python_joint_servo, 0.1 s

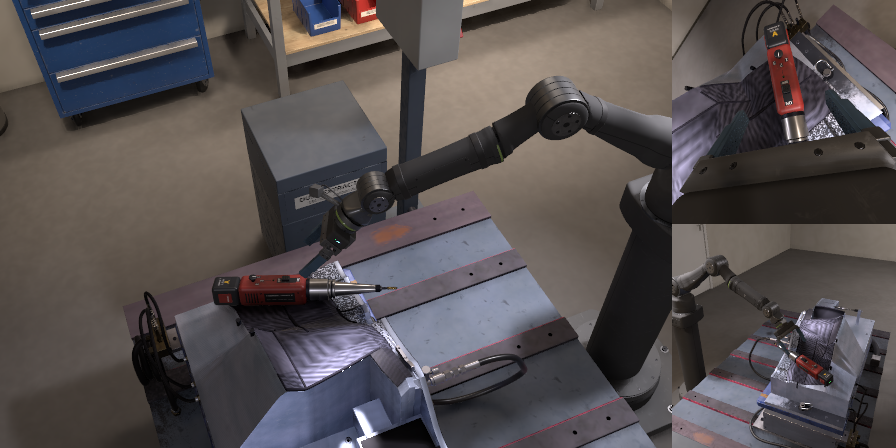R joints 11 66 43 4 27 -164, 901 -164 511, 69 -10 -72, -40 -88 -26, 110. Camera 1190 864 1835, -22 -62 -75, -93 37 -4
arm.servo_j([0.192, 1.155, 0.745, 0.068, 0.472, -2.857])
arm.gripper.move(0.110)

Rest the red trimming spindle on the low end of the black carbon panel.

arm.servo_j([0.188, 1.050, 0.897, 0.068, 0.430, -2.857])
